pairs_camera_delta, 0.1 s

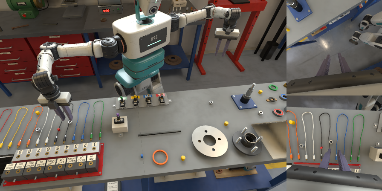R -389 112 869, 4 68 73, 100 -2 -3, 28. L 513 -280 1142, 3 69 73, -97 -16 20, 34. Base. Camera 797, -3 -68 -73

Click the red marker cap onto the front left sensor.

R: position x=-48 y=+15 z=+3 rotation rx=-0.4 ry=-3.0 rz=-2.6 | L: position x=+0 y=+0 z=+0 | base forward=+0 left=+0 turn_left=+0.0
